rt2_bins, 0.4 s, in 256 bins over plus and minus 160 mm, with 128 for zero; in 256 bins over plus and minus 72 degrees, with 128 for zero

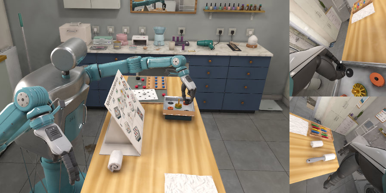R 466 -553 1072, 0 0 -100, 87 -50 0, 96, tips 15 -12 123, 21 106 124, 4 106 125. L 746 234 950, 0 0 -100, -81 58 0, 14, tips 15 -26 124, 15 -66 126, 7 -44 63. Base. Camera 836 -1047 1588, -23 87 -44, 97 26 1

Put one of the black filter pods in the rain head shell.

0 128 128 128 128 128 128 0 128 128 128 128 128 128 128 128 128 129 128 116 128 128 128 254 128 128 128 128 128 128 128 128 128 128 128 128
